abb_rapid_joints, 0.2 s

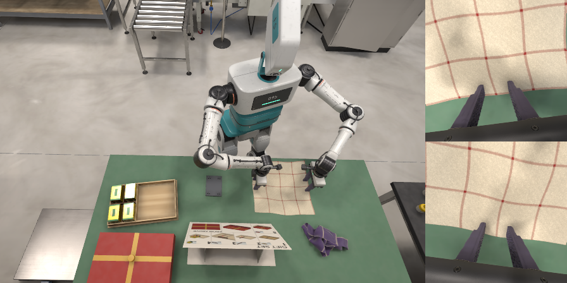R joints 82 34 -108 110 76 -72 11, 387 -125 813, 0 0 -100, 93 -37 0, 45. L joints 76 30 -96 86 -101 77 -55, 493 146 813, 1 0 -100, -93 38 -1, 50. Torso joints 388. Base. Camera 748 -544 2017, -50 20 -84, 35 94 2
T_ROB_R: MoveAbsJ [82.3,34.1,-107.8,109.6,76.0,-71.6,10.7], vmax, fine, tool0;
T_ROB_R: g_MoveTo 45.2;
T_ROB_L: MoveAbsJ [76.1,30.4,-95.6,85.8,-101.4,76.5,-54.7], vmax, fine, tool0;
T_ROB_L: g_MoveTo 50.0;
Set_torso [387.9];
Set_base [0.0,0.0,0.0];

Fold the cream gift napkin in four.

T_ROB_R: MoveAbsJ [82.0,34.1,-107.9,109.4,75.7,-71.4,11.1], vmax, fine, tool0;
T_ROB_R: g_MoveTo 39.8;
T_ROB_L: MoveAbsJ [75.8,30.4,-95.7,85.6,-101.6,76.2,-55.1], vmax, fine, tool0;
T_ROB_L: g_MoveTo 40.1;
